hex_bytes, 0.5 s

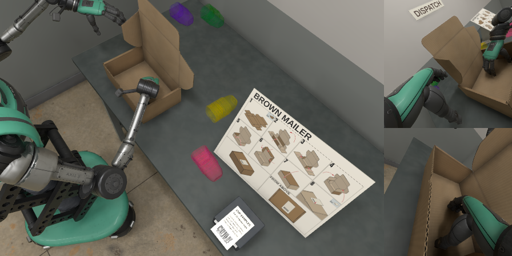R -165 958 678, 1 100 1, -18 -1 98, 85, tips 16 -6 124, 20 96 125, 5 93 124, -13 97 122, -28 97 106. L -309 790 889, 40 92 0, -92 40 0, 96, tips 15 12 123, 21 -106 124, 4 -107 125, -12 -107 122, -28 -104 102. Base. Camera 1794, 2 87 49, 100 -2 0

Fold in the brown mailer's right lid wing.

8067F45F481380C81C23380080080080080080080080080080080080080080080092599E760806835884000800800800800800800800800800800800800800800800800800800
